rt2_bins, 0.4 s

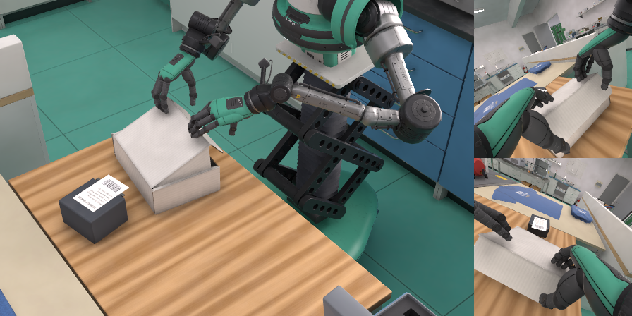R 495 -32 152, 10 25 -96, 99 -10 7, 66, tips 15 7 124, 21 87 125, 4 88 125, -12 88 122, -28 90 109. L 490 121 159, 15 -36 -92, -86 42 -30, 91, tips 15 5 125, 21 -100 126, 4 -103 126, -13 -100 121, -27 -100 105. Base. Camera 1238 1214 1144, -47 -62 -63, -80 60 0

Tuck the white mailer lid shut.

0 128 128 128 128 128 128 82 128 128 128 128 128 128 128 127 128 128 128 128 128 128 128 138 129 127 133 147 155 44 128 122 128 128 136 129 128 136 128 128 135 128 128 134 131 128 128 128
